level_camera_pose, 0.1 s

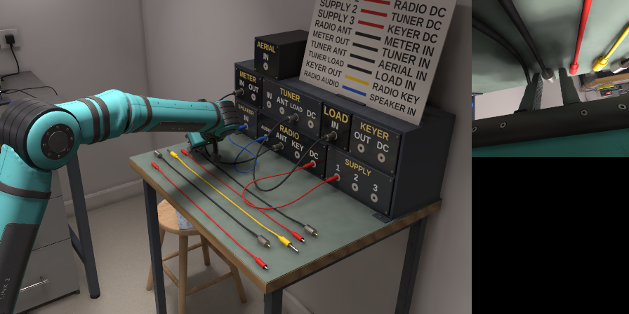R -130 672 1413, -41 68 61, -83 0 -56, 27. Camera 688, 0 45 89, 100 1 0
R468668603459568561417500444027

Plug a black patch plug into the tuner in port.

R467668603459568561417500444000
